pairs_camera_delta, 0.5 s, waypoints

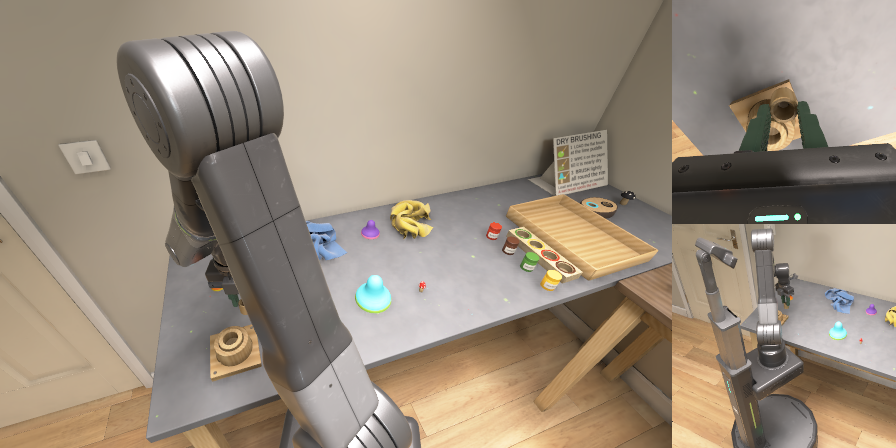R -220 183 735, 0 78 62, 100 -2 2, 29. Base. Camera 715, 0 -79 -62

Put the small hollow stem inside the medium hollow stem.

position x=-26 y=+36 z=-57 rotation rx=-0.4 ry=-0.1 rz=+0.1 grip=-9 | base forward=+0 left=+0 turn_left=+0.0
